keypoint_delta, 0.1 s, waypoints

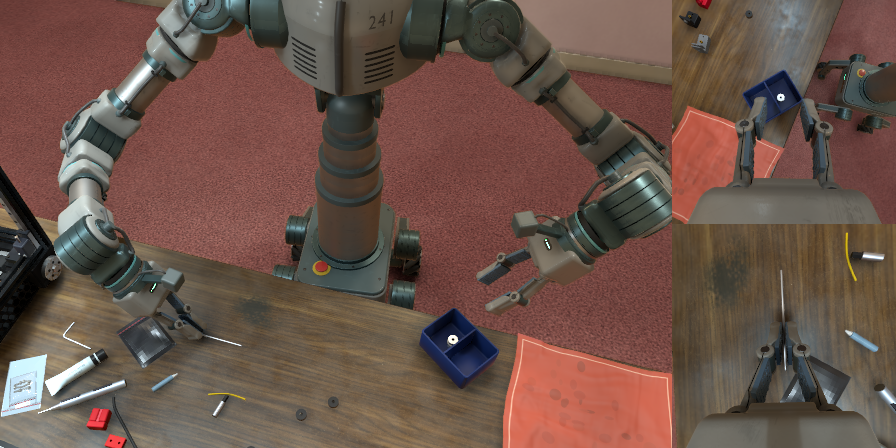R -239 774 430, 56 82 -16, -29 1 -96, 4. L 222 642 416, -62 78 -5, -7 1 100, 40. Base. Camera 793, 0 76 64, 100 1 0

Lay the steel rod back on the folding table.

R500501499507499525493500478 L500500500500501500500501500 B500500500
